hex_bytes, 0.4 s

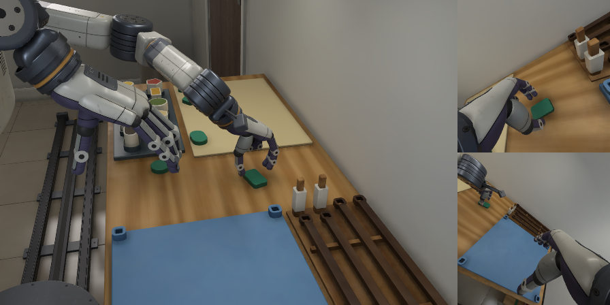R -136 309 500, 0 100 0, 98 0 22, 96, tips 15 -12 123, 21 106 124, 4 106 125, -13 107 122, -28 104 102. L 56 545 854, 0 100 0, -88 1 -47, 51, tips 15 -14 124, 24 -80 125, 6 -79 126, -10 -40 66, -22 -39 60. Base. Camera 582, 0 51 86, 100 1 0

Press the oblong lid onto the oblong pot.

8008008008008008000008008008008008008008008008008008008008008008008057F6830800800800785800800800800800800800800800800800800800800800800800800
